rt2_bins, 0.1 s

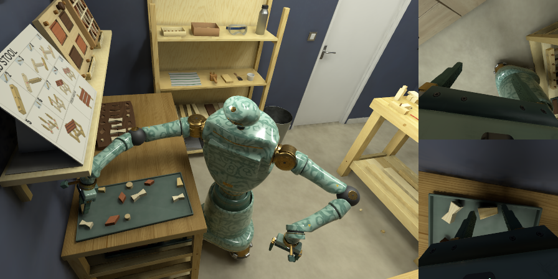R 671 -512 898, 30 -16 -94, -46 -89 0, 57. L 348 383 701, 0 0 -100, 0 -100 0, 110. Base. Camera 1039 207 1869, -71 -28 -64, -43 90 8

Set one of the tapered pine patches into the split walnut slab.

0 128 128 127 128 128 128 123 128 128 128 128 128 128 0 128 128 128
